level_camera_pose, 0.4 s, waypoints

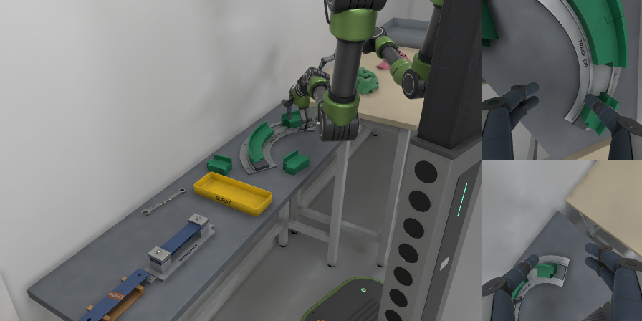R 347 677 1806, -48 80 36, 87 40 29, 70, tips 0 -44 146, 12 43 146, -12 43 146. L 192 786 1572, -7 98 17, -50 -18 85, 69, tips 0 44 145, 12 -43 147, -12 -43 147. Base. Camera 880, -1 52 86, 100 3 0
R587669702452580536587540529070t500500500i500500500m500500500 L548697643493598517450482585069t500500500i500500500m500500500 B500500500

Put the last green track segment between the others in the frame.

L544701597512593536431482570070i500501500m500501500
